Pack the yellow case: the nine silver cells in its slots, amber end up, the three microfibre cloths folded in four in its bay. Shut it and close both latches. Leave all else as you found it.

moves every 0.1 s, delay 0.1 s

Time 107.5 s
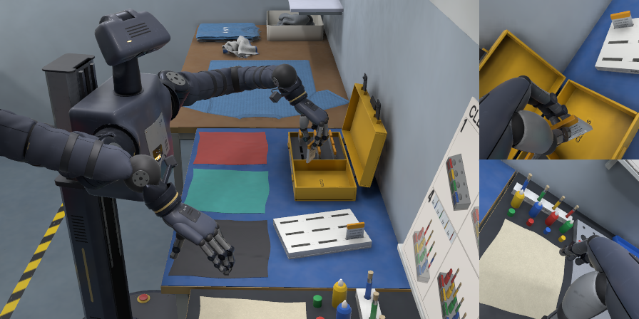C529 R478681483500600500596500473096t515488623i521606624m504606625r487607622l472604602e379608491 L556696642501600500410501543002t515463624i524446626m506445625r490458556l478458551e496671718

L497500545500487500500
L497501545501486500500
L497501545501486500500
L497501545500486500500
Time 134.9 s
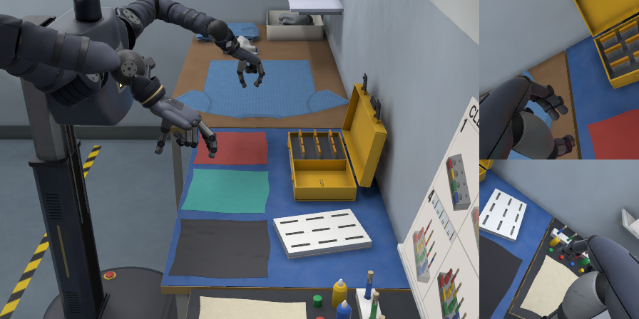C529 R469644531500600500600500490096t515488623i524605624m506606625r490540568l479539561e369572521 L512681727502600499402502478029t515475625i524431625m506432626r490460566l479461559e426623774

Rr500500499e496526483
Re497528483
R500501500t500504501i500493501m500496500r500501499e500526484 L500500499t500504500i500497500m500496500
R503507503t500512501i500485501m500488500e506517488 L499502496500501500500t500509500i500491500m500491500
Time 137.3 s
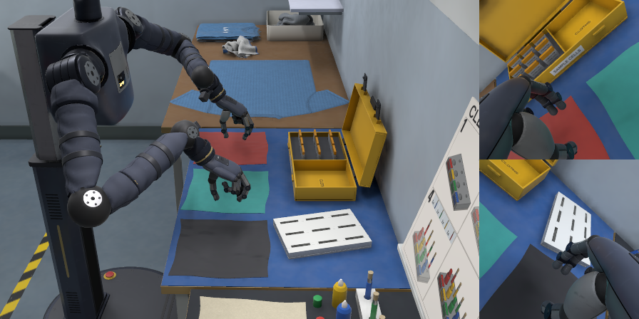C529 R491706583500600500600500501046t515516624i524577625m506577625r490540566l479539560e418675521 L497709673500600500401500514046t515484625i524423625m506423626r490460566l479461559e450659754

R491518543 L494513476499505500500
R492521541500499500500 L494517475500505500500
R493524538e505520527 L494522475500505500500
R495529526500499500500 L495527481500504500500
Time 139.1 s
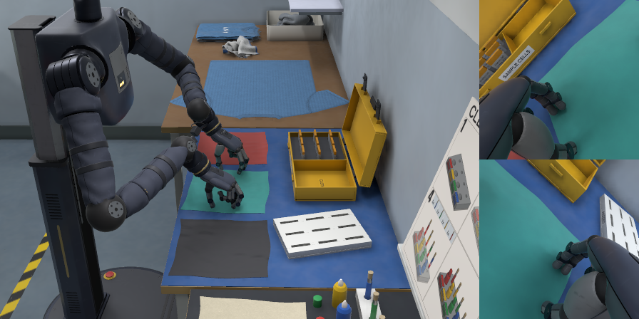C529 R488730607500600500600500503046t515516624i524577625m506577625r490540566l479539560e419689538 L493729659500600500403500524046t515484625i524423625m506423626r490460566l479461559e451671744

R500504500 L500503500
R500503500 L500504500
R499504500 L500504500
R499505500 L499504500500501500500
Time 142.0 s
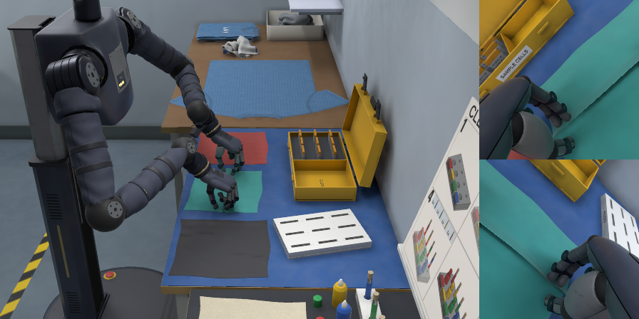C529 R488730607500600500600500503014t515525625i524555626m507554626r490540566l479539560e419689538 L493730658500600500403500525016t515476625i524446626m507445626r490460566l479461559e451672744

Ri500493499m500494500 L499504501i500507498m499506499
Ri500493498m500494500 Lm499506500
Rt501510498i499495498m499497498 Lt501485497i499505498m499504497r500500499l500500499
Rt502522495i497492497m499493496r500500497l500500498 Lt502474492i496509496m499508494r500500497l501500498
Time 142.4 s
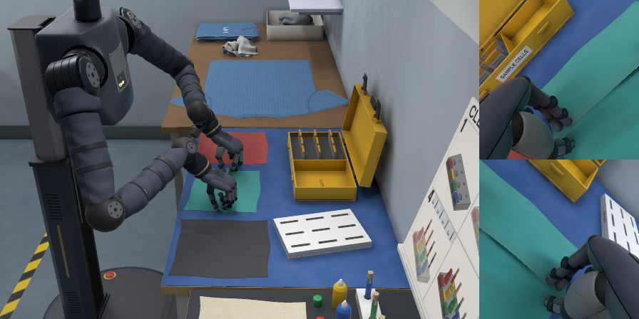C529 R488730607500600500600500503008t515526625i524548625m507548626r490540566l479539560e418689538 L493730658500600500403500525009t515476625i524452625m506452625r490460566l479461559e451672743

Rt503532489i495488495m498489493 Lt504465487i495513494m499512492l501500497
Rt504530488i495487494m499489493r500500497l501500497 Lr500500497
Rt503531487i494487493m498487492r500500497 Li496513494r500500497l501500497
Ri493488494m498486492r500500497l501501498 L500504502t504471488i496514493m499511494
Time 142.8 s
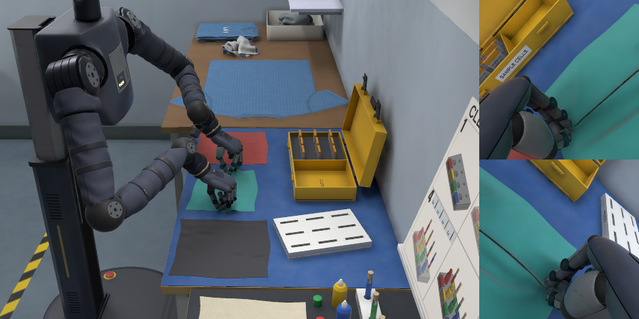C529 R488730607500600500600500503000t515532624i525545624m506548624r490540563l479539557e418689538 L493731658500600499403500525000t514468623i522454624m505454623r491460563l479461556e451672743

Rr500500497l500500498 Lr500500497l500500498
R500503499t504531487r500500497l500500498 Lt504470488m499512494r499500497l500500498
Rm499485492l500500498 Lm498512493l500500498
Rt504532487r500501497l500501498 Lr500499497l500499498
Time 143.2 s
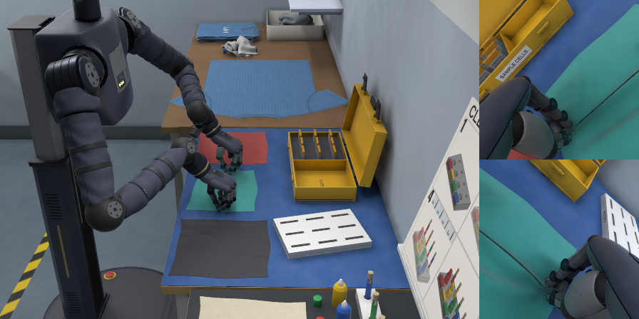C529 R488730607500600500600500503000t515532624i525546624m506547625r490540560l479540554e418689538 L493731658500600499403500525000t515468624i523454624m506455624r490460559l479461554e451672743

Rl500501498 Lt504469487m498513492r500499498
Rl500501498 Ll500499499
Rr500501499 L500503502r500499499l500499499
R500503499l500501499
Rr499501499l500501499 L500504502r500499499l500499499
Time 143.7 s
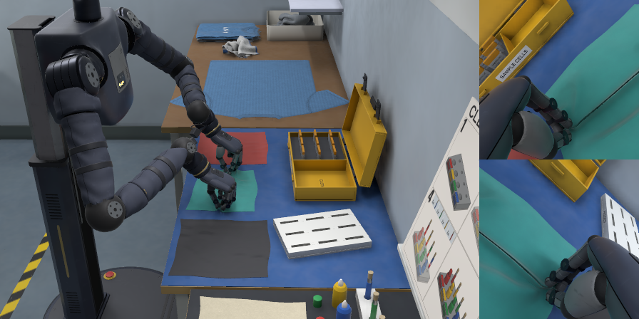C529 R488730607500600500600500503000t515532624i525546624m506547625r490542557l478542551e418689538 L493731658500600499403500525000t515468624i523454624m506455624r490458557l478459551e451672743

Rr499501499 Lr499499499
Ll500499500
Rr500501499 Lr500499499
hold
Lr500499500
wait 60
R500499499 L500501502
R500495499 L500496502
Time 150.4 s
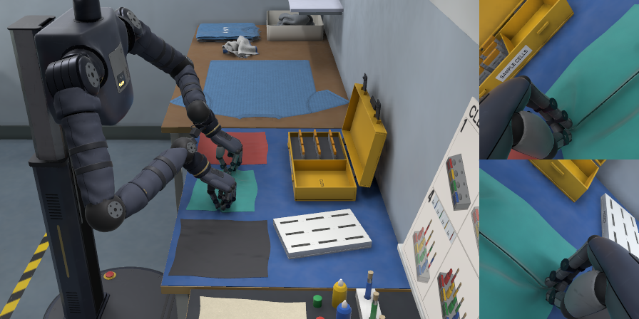C529 R487730607500600500600500503000t515532624i525546624m506547625r490543556l478542551e419689538 L493730658500600500403500525000t515468624i523454624m506456624r490457556l478458551e451672744

R501489499t504533486 L500490502
R500484499 L500485501
R500481499 L500481501
R500479498 L500478501
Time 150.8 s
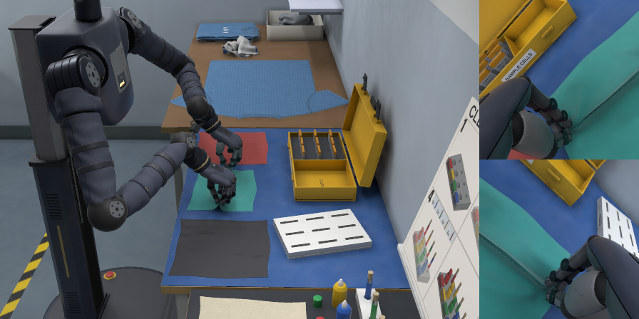C529 R487724607500600500600500503000t515532624i525546624m506547625r490543556l478542551e420689538 L493725659500600500403500524000t515468624i523454624m506456624r490457556l478458551e452670744

R501477499 L501477501
R500478499 L501478501501499500500
R500478499 L500478502
R500477499 L500477501
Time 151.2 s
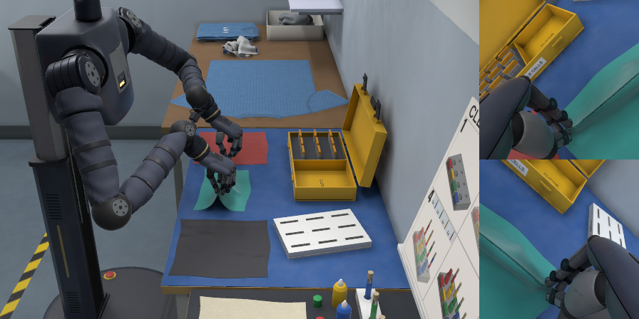C529 R488713607500600500600500503000t515532624i525546624m506547625r490543556l478542551e423688538 L493714659500600500403500523000t515468624i523454624m506456624r490457556l478458551e454668745

R500477499e513495500 L500477501e509490502
R500478499 L500478501
R501480499 L501480501
R501482499 L501483502
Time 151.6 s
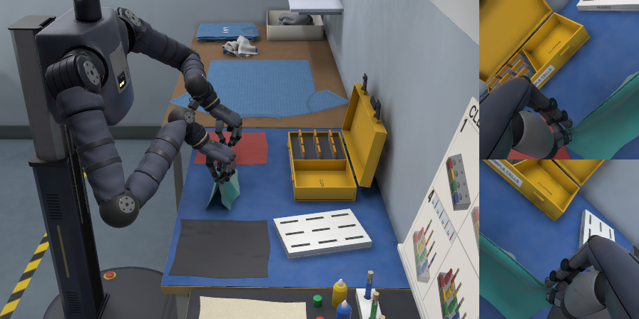C529 R488705607500600500600500503000t515532624i525546624m506547625r490543556l478542551e428686539 L493705659500600500403500523000t515468624i523454624m506456624r490457556l478458551e457665745

R500486499 L500486501
R500490499 L500490501
R500495499
R500498499 L500498501
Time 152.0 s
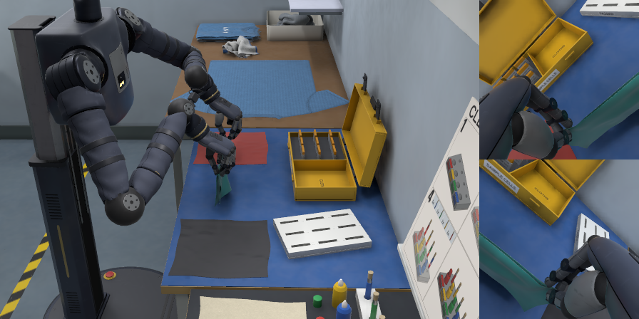C529 R488701607500600500600500503000t515532624i525546624m506547625r490543556l478542551e430686539 L493701659500600500403500523000t515468624i523454624m506456624r490457556l478458551e458663745

hold
hold
hold
hold
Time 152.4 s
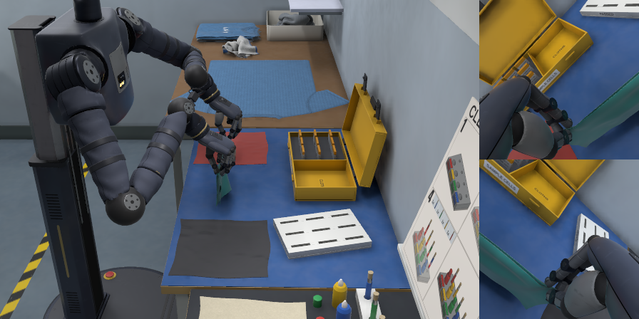C529 R488700607500600500600500503000t515532624i525546624m506547625r490543556l478542551e430686540 L493701659500600500403500523000t515468624i523454624m506456624r490457556l478458551e458663745

hold
hold
hold
hold
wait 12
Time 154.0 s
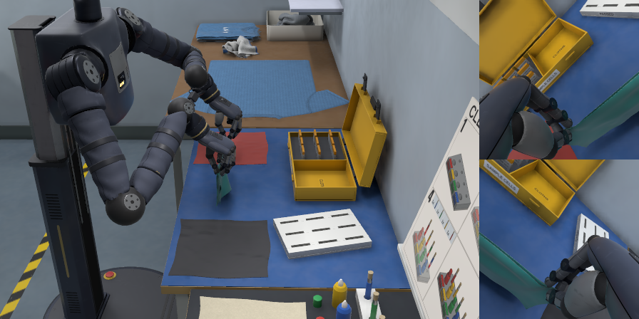C529 R488700607500600500600500503000t515532624i525546624m506547625r490543556l478542551e430686540 L493701659500600500403500523000t515468624i523454624m506456624r490457556l478458551e458663745

hold
hold
hold
hold
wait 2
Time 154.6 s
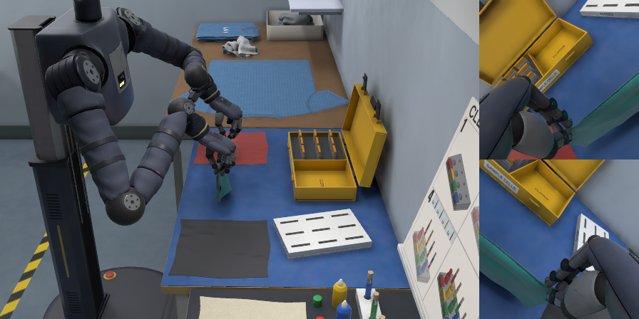C529 R488700607500600500600500503000t515532624i525546624m506547625r490543556l478542551e430686540 L493701659500600500403500523000t515468624i523454624m506456624r490457556l478458551e458663745

hold
hold
hold
hold
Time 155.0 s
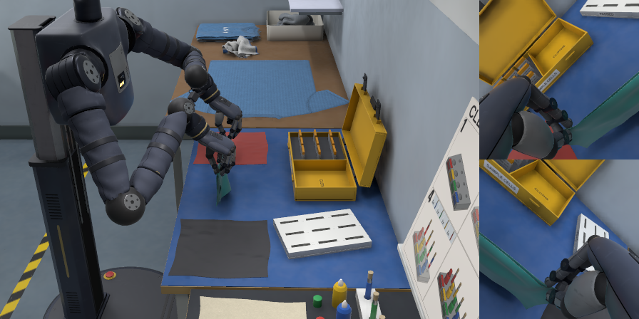C529 R488700607500600500600500503000t515532624i525546624m506547625r490543556l478542551e430686540 L493701659500600500403500523000t515467624i523454624m506456624r490457556l478458551e458663745

hold
hold
hold
hold
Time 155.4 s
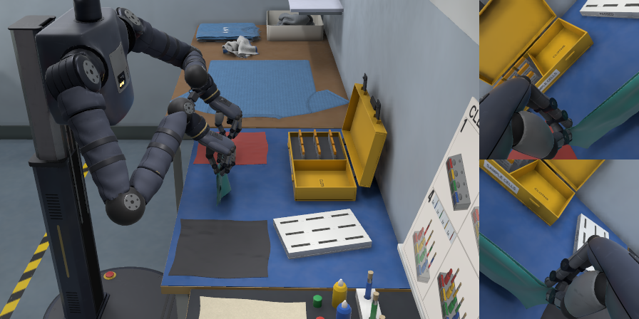C529 R488700607500600500600500503000t515532624i525546624m506547625r490543556l478542551e430686540 L493701659500600500403500523000t515467624i523454624m506456624r490457556l478458551e458663745

hold
hold
hold
hold
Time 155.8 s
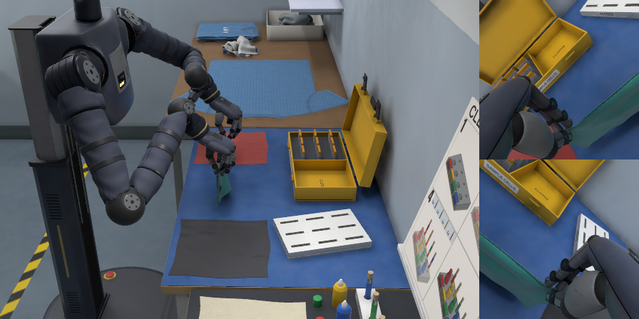C529 R488700607500600500600500503000t515532624i525546624m506547625r490543556l478542551e430686540 L493701659500600500403500523000t515467624i523454624m506456624r490457556l478458551e458663745

hold
hold
hold
hold
hold
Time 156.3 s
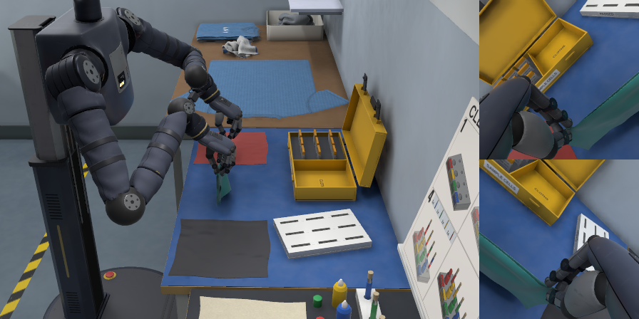C529 R488700607500600500600500503000t515532624i525546624m506547625r490543556l478542551e430686540 L493701659500600500403500523000t515467624i523454624m506456624r490457556l478458551e458663745

hold
hold
hold
hold
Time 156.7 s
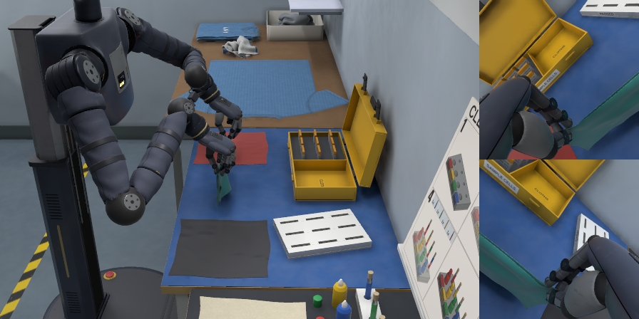C529 R488700607500600500600500503000t515532624i525546624m506547625r490543556l478542551e430686540 L493701659500600500403500523000t515467624i523454624m506456624r490457556l478458551e458663745

hold
R498502499 L498502501
R495504500 L496504501
R492507500 L493507501
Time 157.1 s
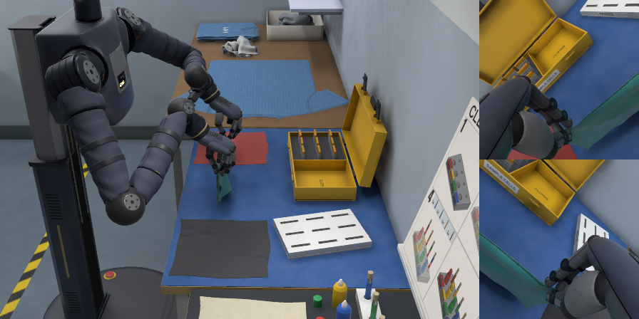C529 R487701607500600500600500503000t515532624i525546624m506547625r490543556l478542551e430686539 L492702659500600500403500523000t515467624i523454624m506456624r490457556l478458551e458664745

R491509500500499500500 L491508501
R494512500 L493511500500501501500
R498515500 L499514500
R505515500 L506515500
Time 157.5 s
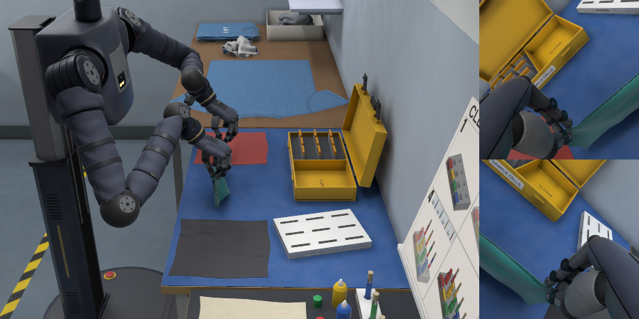C529 R484705607500600500600500504000t515532624i525546624m506547625r490543556l478542551e426687538 L490705659499600500403499524000t515467624i523454624m506456624r490457556l478458551e456665745

R512513499 L511513499
R514512499 L514512499
R515511499 L515511499
R515511499 L515511500
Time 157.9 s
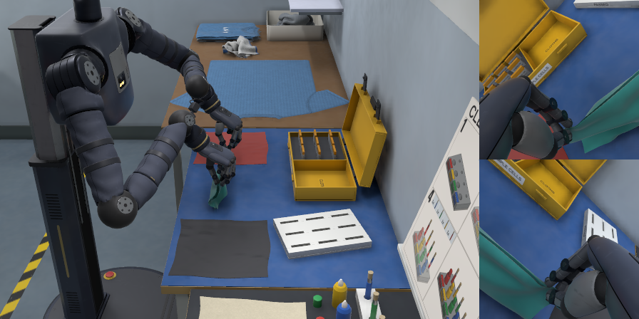C529 R489711607500600500600500504000t515532624i525546624m506547625r490543556l478542551e426687539 L495711658499600500403499524000t515467624i523454624m506456624r490457556l478458551e456667744

R515511499 L515511500
R515511499 L515511499e504500497
R515511498 L515511499e505499497
R515511498 L515511499
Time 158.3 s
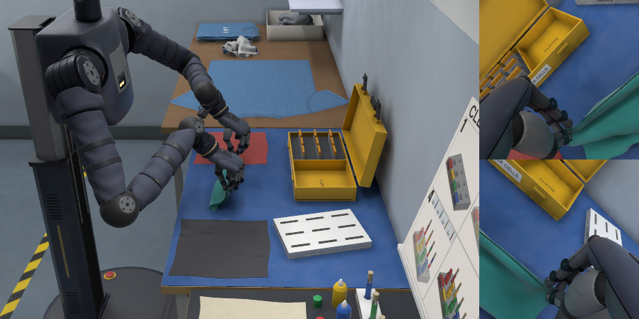C529 R495715606500600500600500504000t515532624i525546624m506547625r490543556l478542551e427687540 L501715658499600500403499524000t515467624i523454624m506456624r490457556l478458551e458667742

R515511499 L515511500
R515511499m498485491 L515511500
R515511499 L515511500
R514511499e506498502 L515511499500500499500
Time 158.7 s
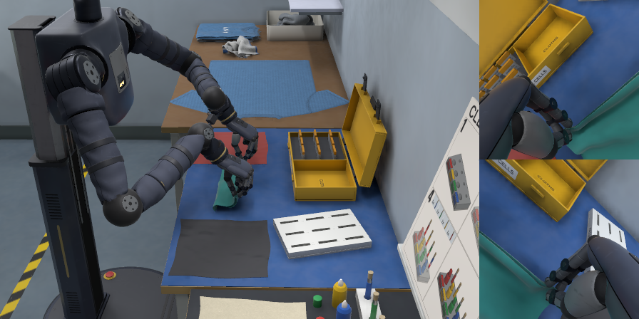C529 R501720606500600500600500504000t515532624i525546624m506547625r490543556l478542551e429687541 L507720657499600500403499524000t515467624i523454624m506456624r490457556l478458551e459668740

R515511499 L515511499
R515510498 L515511499
R515510498 L515510499
R516509499 L516509500
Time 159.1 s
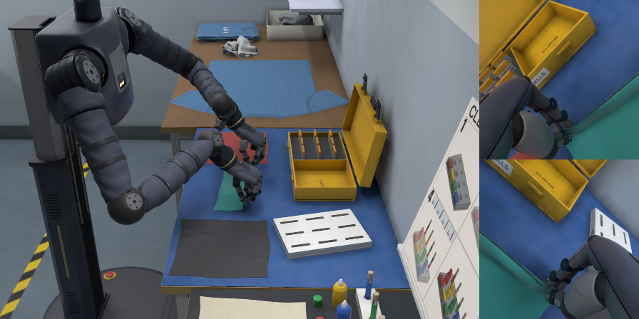C529 R508724605500600500600500504000t515532624i525546624m507546625r490543556l478542551e432686542 L513725656499600500403499524000t515467624i523454624m506456624r490457556l478458551e460669737

R517508499 L516508500
R516507499 L515506499
R513506499 L513505499
R510504498 L510504500m498512493
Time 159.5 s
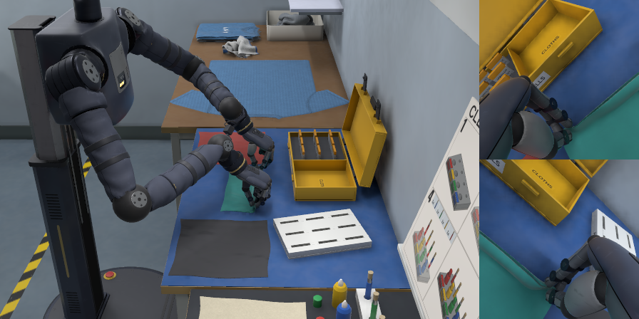C529 R515728604500600500600500504000t515532624i525546624m507546625r490543556l478542551e435686544 L521728656499600501403499524000t515467624i523454624m506456624r490457556l478458551e462670735

R508502499 L507503500
L504501500
R501501500
hold
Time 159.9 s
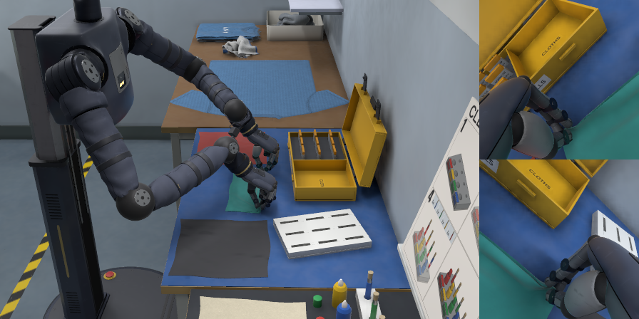C529 R517729604500600500600500504000t515532624i525546624m507546625r490543556l478542551e436686545 L523729655500600500403499524000t515468624i523454624m506456624r490457556l478458551e463670734

hold
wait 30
Rt503530488i495489495m498488492r500500501 Lt503472489i496512494m498509494
Rt501516495i498501500m499501497r500499502l501499503 Lt501485495i500499499m500496498r500501502l501502502
Rt500498499i502517501m500518500r500498505l501497507 Lt500502499i501483501m500485500r500502506l501502506
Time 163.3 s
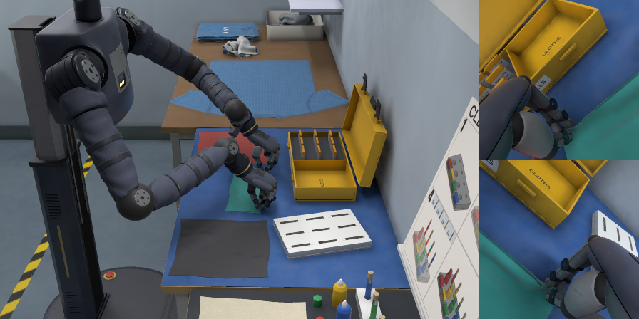C529 R517729604500600500600500504000t514532624i520548625m506547625r490542557l478542551e436686545 L523729655500600500403500524000t516467624i524453625m507455624r490457556l478459551e463670734

Rt501490500i504522501m500523500r500498508l501498505 Lt499510501i501479502m500474502r500502509l501502507
Rt501486501i502522500m500523501l500499503 Lt499515501i500481500m499475502r500502507
Rt500490501i500513499m500512500r500500504l500500502 Lt499511501i499487500m500485501r500501504l500501503
Rm500504500r500500502l500499502 L500500500t500504500i499494499m500496500l500500502
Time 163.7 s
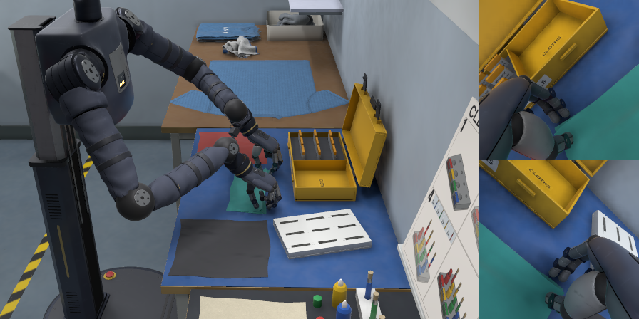C529 R517729604500600500600500504031t515524624i524570626m506571625r490540564l479539557e436686545 L523729656500600500403500524031t515476624i524432625m506429625r490460565l479461558e463670734

Rm500499500r500500502l500500502 Li500498500r500500501l500500501
Rl500500502
Lm500501500
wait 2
R501492500t500494500i500506500m500506500 L501492499t500505500i500494500m500494500
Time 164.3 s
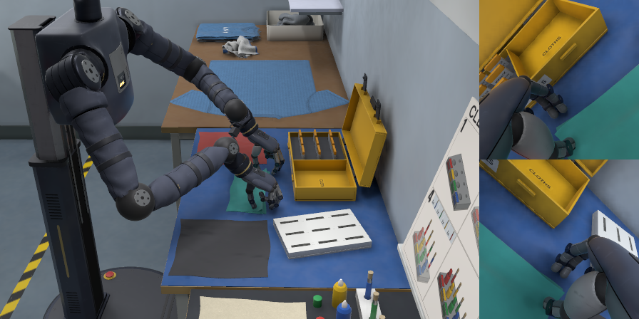C529 R517729604500600500600500504034t515522624i524572625m506571625r490540566l478539560e436686545 L523729656500600500403500524035t515478624i524429625m506429625r490460566l479461560e463670734

R503483499 L502484499
R503475496t500495500 L503477498500502500500e508488504
R502472493 L501475497500506501500t500502500
R499474486 L497477495500510500500
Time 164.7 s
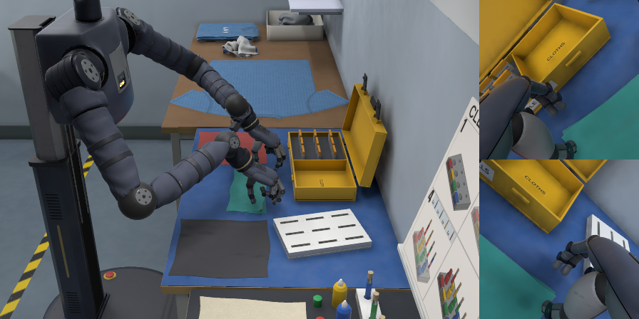C529 R518721603500600500600500504046t515517624i524578625m506577625r490540566l478539560e438684543 L524722655500600500404500527045t515483624i524423625m506423625r490460566l479461560e465666735

R494481479e497490480 L493482493500514500500
R490484474e492489475 L491487492500516500500
R489485471e488489474 L491489491499517500500
R489487471e486489476 L491492492499517500500
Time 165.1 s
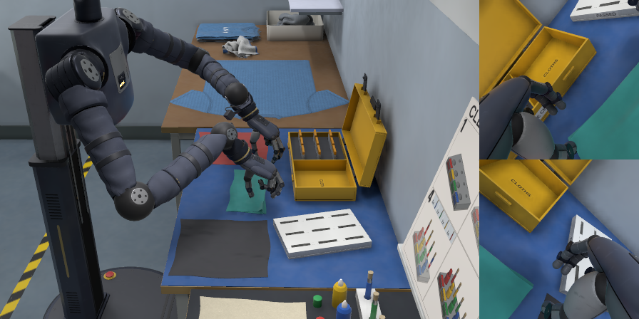C529 R515712594500600500600500504046t515516624i524578625m506577625r490540566l478539560e434679534 L521714652500600500411500546046t515483624i524423625m506423625r490460566l479461560e467661738

R490489473e486488477 L491493492500517500500
R491490474 L491494492500516500500
R491491473 L491495492500516500500
R490492473 L492495491500516500500
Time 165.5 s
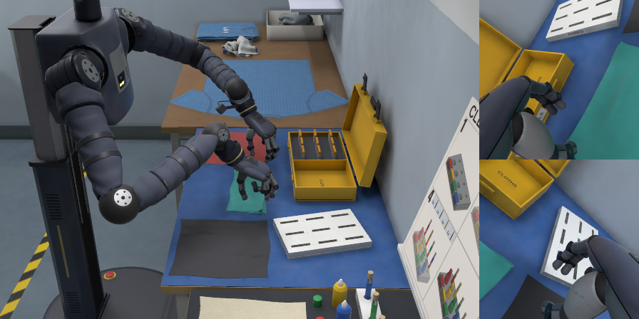C529 R510708582500600500600500504046t515516624i524578625m506577625r490540566l478539560e428674524 L517712649500600500425500567046t515483624i524423625m506423625r490460566l479461560e468658739

R490493473 L493496490500517500500
R491493473 L493498490499517501500
R490495472500499500500 L493499490499516501500
R490496472 L494499490500516500500
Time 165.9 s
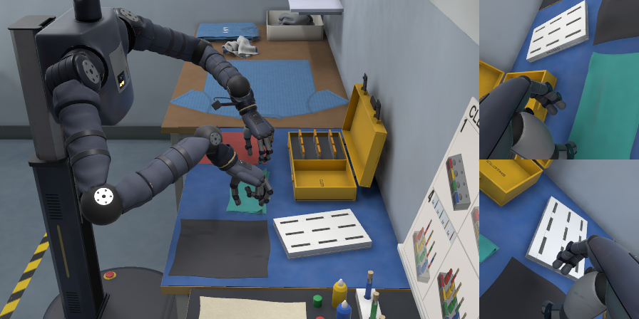C529 R505705571500600500600500504046t515516624i524578625m506577625r490540566l478539560e419667515 L513710645500600500444500583046t515483624i524423625m506423625r490460566l479461560e470655739

R490497472500499500500 L494501489500516500500
R491498472 L494502488500517500500
R491499471500499500500 L495502489500517500500
R491499471 L495503489500516500500
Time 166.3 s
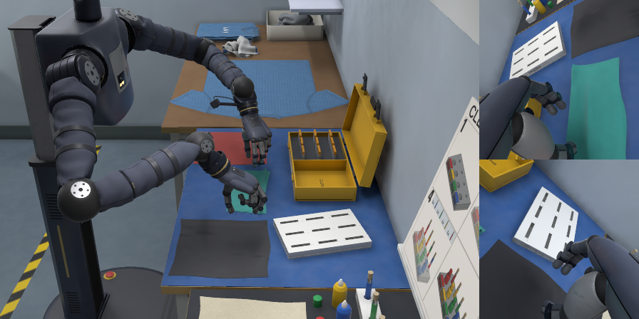C529 R500704557500600500600500506046t515516624i524578625m506577625r490540566l478539560e410658507 L510711639500600500470500595046t515483624i524423625m506423625r490460566l479461560e473654735

R490500471500499500500 L495503488500516500500
R491500470500498500500 L495504488500517500500
R491500471 L495504488500516500500
R492500474500499500500 L496504490500514500500
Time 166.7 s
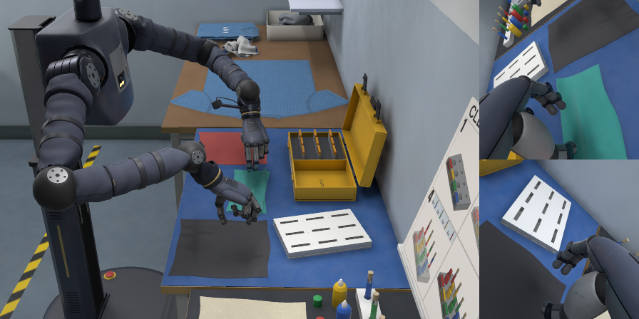C529 R496703546501600500600499508046t515516624i524578625m506577625r490540566l478539560e402645502 L508712635500600501491499600046t515483624i524423625m506423625r490460566l479461560e476655730

R492500477 L496503491499513500500e507499489
R494499482 L497502493500510500500
R496499487500499500500 L498501495500507500500
R498500493 L499500498500504500500
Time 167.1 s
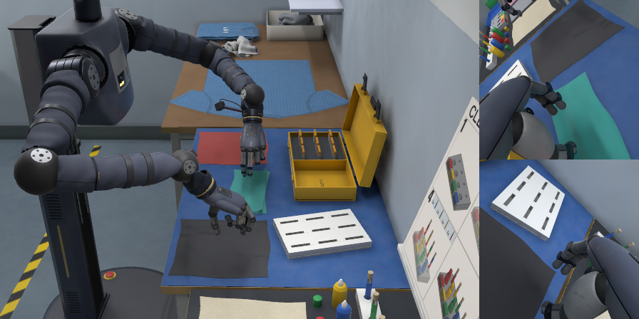C529 R493703537501600500600499509046t515516624i524578625m506577625r490540566l478539560e398635499 L506713631500600500508500600046t515483624i524423625m506423625r490460566l479461560e478655726

hold
L500500500
hold
hold
L500503500
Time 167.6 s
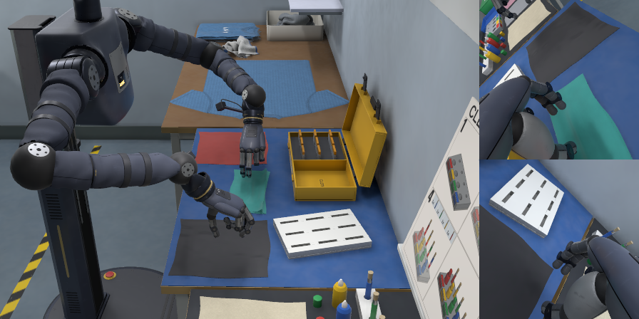C529 R492703536501600500600499510046t515516624i524578625m506577625r490540566l478539560e398635499 L506714631500600500510500599046t515483624i524423625m506423625r490460566l479461560e478655725

L501507500
L501512501
L502515501
L502518501
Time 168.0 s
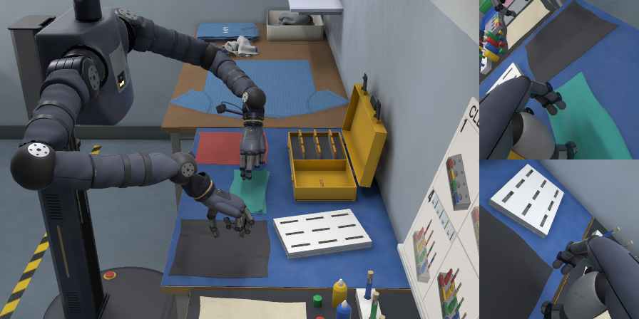C529 R492703536501600500600499510046t515516624i524578625m506577625r490540566l478539560e398635499 L507717631500600500510500599046t515483624i524423625m506423625r490460566l479461560e478657725

L502520501500501501500
L502519500
L502516500
L502512501
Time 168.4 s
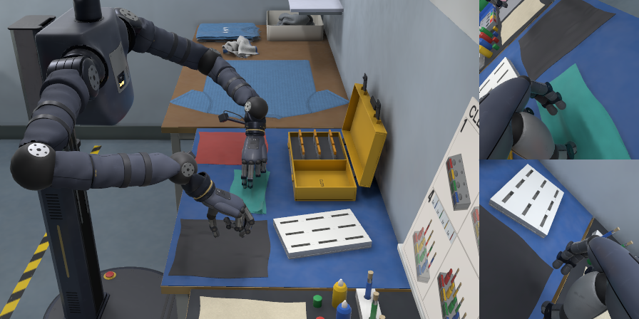C529 R493703536501600500600499510046t515516624i524578625m506577625r490540566l478539560e398635499 L508725631499600500511500599046t515483624i524423625m506423625r490460566l479461560e477661722

L501509500
L500505500
hold
hold
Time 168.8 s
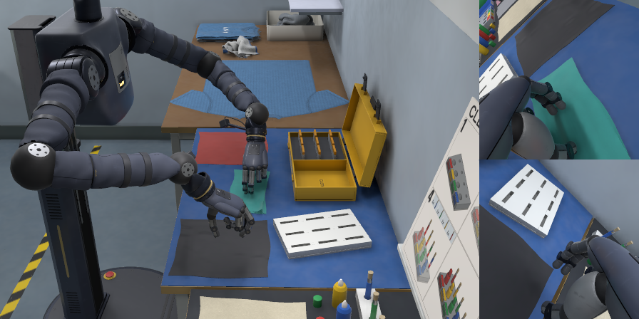C529 R492703536501600500600499510046t515516624i524578625m506577625r490540566l478539560e398635499 L508729631499600500511500599046t515483624i524423625m506423625r490460566l479461560e476662721

hold
L500501500
L500502500
L500504500
L500504500
L500504500
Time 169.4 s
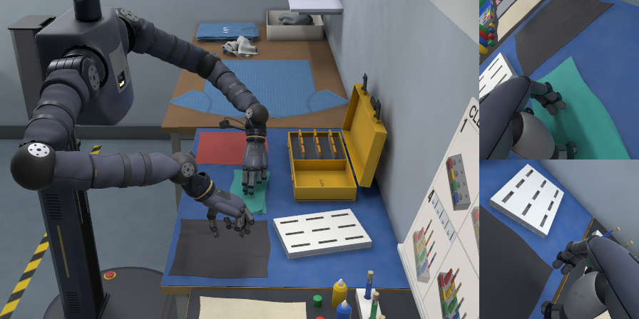C529 R492703536501600500600499510046t515516624i524578625m506577625r490540566l478539560e398635499 L508730631499600500511500599046t515483624i524423625m506423625r490460566l479461560e476662721

L500504500
L500504500
L500504501
hold
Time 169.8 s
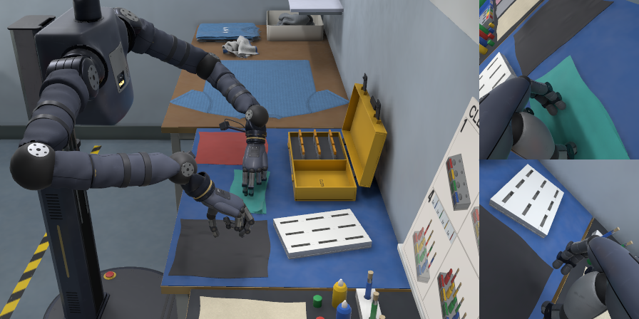C529 R492703536501600500600499510046t515516624i524578625m506577625r490540566l478539560e398635499 L508730631500600500511500599046t515484624i524423625m506423625r490460566l479461560e476663721

Lm500499501
Li500499501
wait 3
Lt500495500i500506500m500505500
hold
L500504501t500495500i500506500m500505500
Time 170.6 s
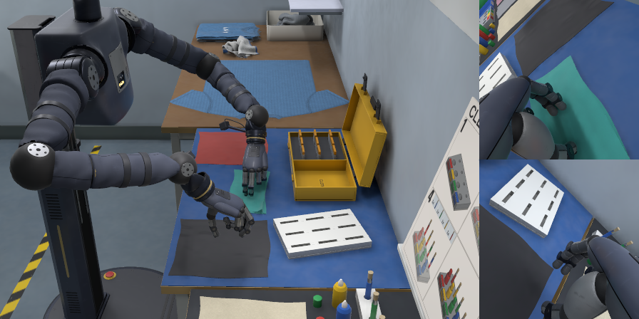C529 R492703536501600500600499510046t515516624i524578625m506577625r490540566l478539560e398635499 L508730631499600499511501599041t515481624i524425626m506426625r490460566l479461560e476663721

Lt500496500i500507499m500505500
Lt500496500i500507499m500505500
Lt500496500i499507500m500505500
Lt500495500i499505500m500505500
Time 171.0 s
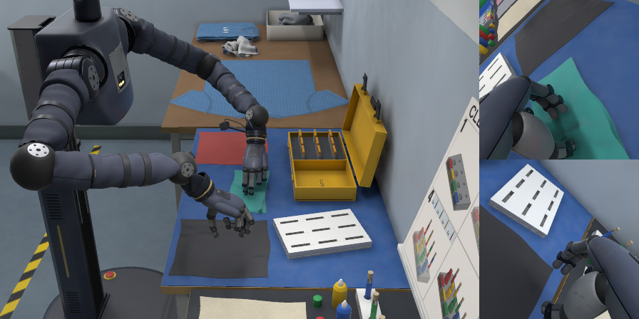C529 R492703536501600500600499510046t515516624i524578625m506577625r490540566l478539560e398635499 L508730631499600500511500599032t515479625i524431626m506432625r490460566l479461560e476663721

Lt500495500i500505500m500505500
Lt500495500i500507500m500505500
Lt500494500m500506500
Lt500494500m500506500
